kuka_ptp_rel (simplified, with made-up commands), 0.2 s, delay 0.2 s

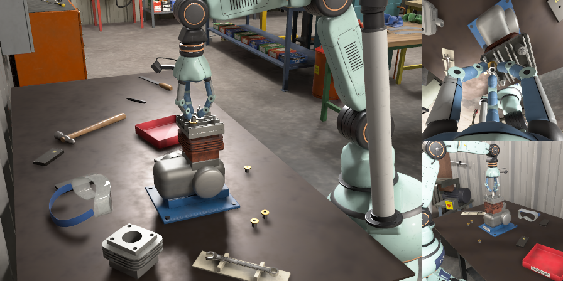R joints -35 7 85 -6 80 143, 378 247 275, 0 0 -100, -30 -95 0, 21, tips 0 -19 147, 16 9 146, -16 9 147. Torso joints 207. Base. Camera -63 1305 711, 32 -85 -41, -94 -35 0

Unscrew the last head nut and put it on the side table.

PTP_REL {A1 -0.01, A2 0.02, A3 0.33, A4 -0.01, A5 -0.35, A6 0.04}
GRIP(20.9)
